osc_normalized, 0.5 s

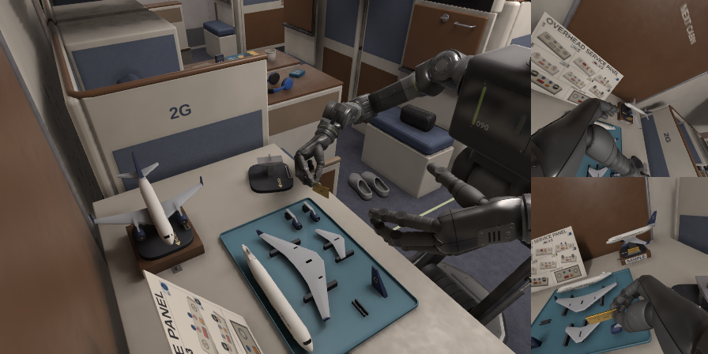R 519 -166 113, 24 76 -61, 95 -31 -2, 0, tips 15 41 124, 25 50 125, 6 53 125, -10 43 56, -22 42 51. L 591 194 367, 7 -98 -16, -93 -13 34, 96, tips 15 12 123, 21 -106 124, 4 -106 125, -13 -107 122, -28 -104 102. Base. Camera 928 464 694, -31 -73 -60, -91 41 -3

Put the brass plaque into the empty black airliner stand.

[-0.158, -0.669, 0.009, 0.112, 0.009, -0.246, 0.99, 0.000, 0.000, 0.000, 0.000, 0.000, 0.000, 0.000, 0.000, 0.000, 0.000, 0.000, 0.000, 0.000, 0.000, 0.000, 0.000, -0.002, 0.000, 0.000, 0.000, 0.000, -1.00, 0.000, 0.000, 0.000, 0.000, 0.000, 0.000, 0.000, 0.000, 0.000, 0.000, 0.000, 0.000, 0.000, 0.000, 0.000, 0.000, 0.000, 0.000]
